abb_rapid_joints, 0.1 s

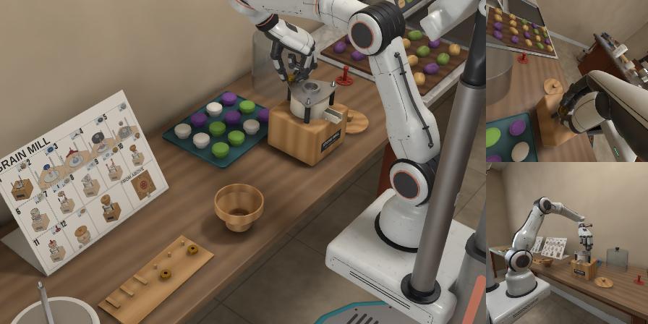R joints 6 25 81 -69 119 88, 577 -172 216, 1 1 -100, -67 -74 -1, 15, tips 19 48 176, 34 85 178, 8 84 176, -14 57 87, -30 57 78. Torso joints 456. Base. Camera -419 1211 1275, 50 -59 -63, -76 -65 1
MoveAbsJ [6.0,24.5,81.0,-69.4,119.3,88.0], vmax, fine, tool0;
g_MoveTo 14.9;
Set_thumb [19.2,48.2,175.9];
Set_index [34.0,85.1,177.8];
Set_middle [8.2,83.8,176.4];
Set_ring [-14.0,57.2,86.9];
Set_little [-29.9,56.6,78.1];
Set_torso [455.8];
Set_base [0.0,0.0,0.0];

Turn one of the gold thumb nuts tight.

MoveAbsJ [8.0,30.8,71.8,-73.4,134.5,88.6], vmax, fine, tool0;
g_MoveTo 0.0;
Set_thumb [22.2,59.2,172.9];
Set_index [33.0,79.1,176.8];
Set_middle [8.2,79.8,175.4];
Set_ring [-14.0,57.2,85.9];
Set_little [-30.0,57.5,76.3];
Set_base [0.2,-0.1,0.0];
